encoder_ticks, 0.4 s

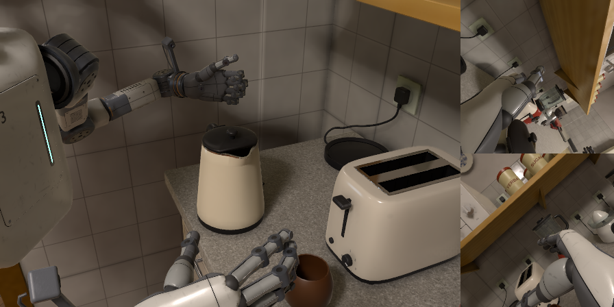R joints 19 65 -41 123 -125 -13 -98, 425 -66 1215, 12 99 1, 95 -12 28, 96, tips 15 -12 123, 21 106 124, 4 106 125, -13 107 122, -28 104 102. L joints -36 28 68 91 142 -77 10, 253 433 1195, 48 -86 17, -87 -49 -6, 0, tips 64 -96 79, 23 -81 105, 5 -84 111, -14 -79 105, -31 -69 91. Torso joints 708. Camera 525 -431 1548, -24 83 -50, 96 27 -1
2262,2783,1583,3443,625,1901,931,96,15,-12,123,21,106,124,4,106,125,-13,107,122,-28,104,102,1639,2370,2819,3086,3664,1174,2160,0,64,-96,79,23,-81,105,5,-84,111,-14,-79,105,-31,-69,91,708

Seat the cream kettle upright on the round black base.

2262,2783,1583,3443,625,1901,931,96,15,-12,123,21,106,124,4,106,125,-13,107,122,-28,104,102,1769,2563,2709,2738,3705,915,2069,0,64,-96,79,23,-81,105,4,-85,111,-14,-79,105,-31,-68,91,708
